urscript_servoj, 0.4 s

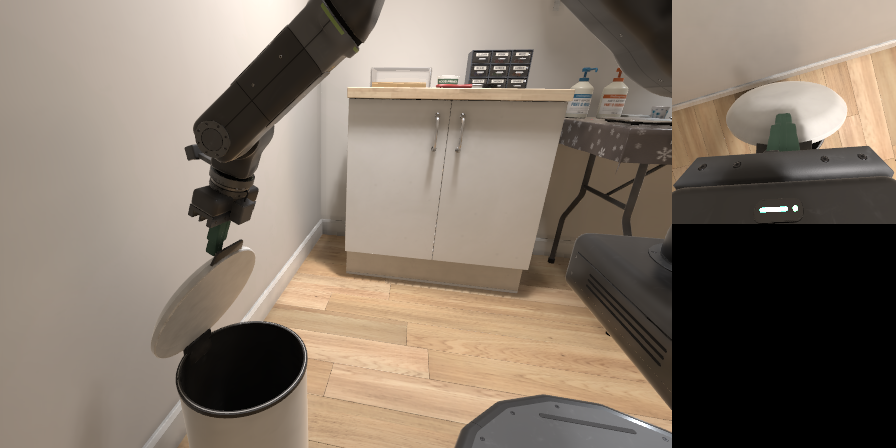R joints -90 66 63 -5 29 15, 130 704 579, 4 36 -93, 98 -18 -3, 0. Torso joints 256. Camera -364 379 833, 92 19 -35, 21 -98 1
servoj([-1.5761, 1.1606, 1.1040, -0.0802, 0.5110, 0.2599])
rq_move(255)
set_torso([0.256])

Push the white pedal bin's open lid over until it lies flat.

servoj([-1.5977, 1.1841, 1.2597, -0.0546, 0.4915, 0.2633])
